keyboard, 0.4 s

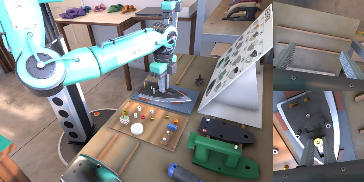R 63 410 578, 0 100 0, 63 0 78, 17. L 129 267 828, -1 100 0, 48 0 88, 91. Base. Camera 1254, -6 58 81, 99 11 0

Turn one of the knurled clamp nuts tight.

R> a2 w1 e48 x4
